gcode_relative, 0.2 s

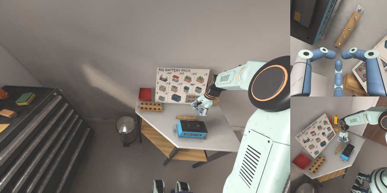R 476 -131 117, 0 1 -100, 100 0 0, 15, tips 0 -15 132, 13 8 132, -13 8 132. Base. Camera 54 215 682, 69 5 -72, 7 -100 0

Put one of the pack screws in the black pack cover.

G91 G1 X6.6 Y-4.0 Z-14.5 A0.0 B0.0 C0.0 S15.0
